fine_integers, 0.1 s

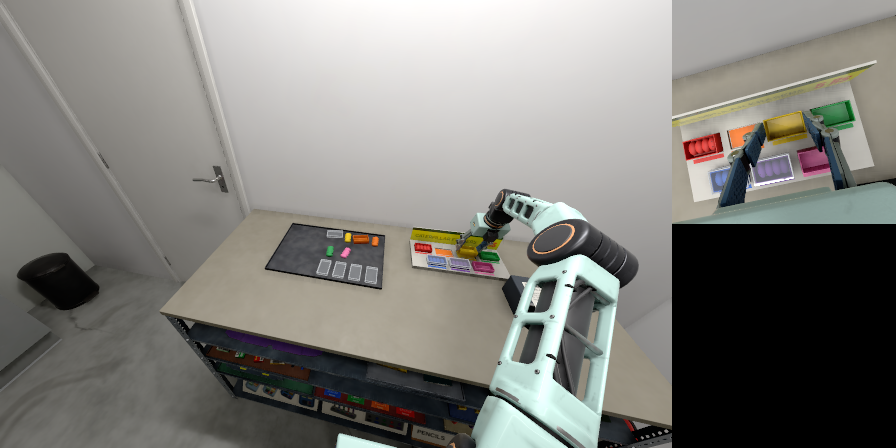R 750 -248 63, 35 0 -94, 0 -100 -1, 66. Base. Camera 6 151 665, 79 15 -60, 18 -98 0
75027,-24767,6264,-30873,95,-5498,6641,0,0,0

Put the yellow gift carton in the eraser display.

75027,-24768,5963,-30917,82,-5522,6585,1,13,0
